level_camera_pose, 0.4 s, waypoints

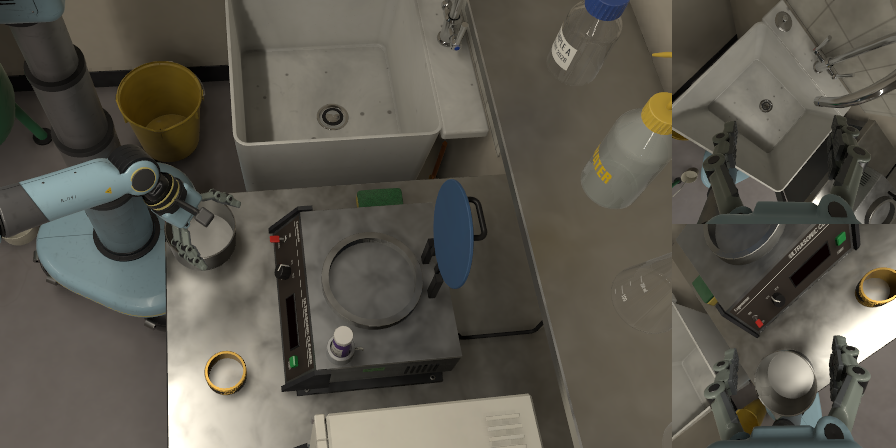R -139 1215 588, 52 85 -6, -49 24 -84, 104. L 66 1101 1286, 41 91 5, 71 -29 -64, 104. Camera 1378, 6 89 45, 100 -6 0
R465804397552585494451524416104 L516775571541591505571471436104

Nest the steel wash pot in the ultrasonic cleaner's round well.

R444817400547588492443523421104 L517775571541591505572471436104
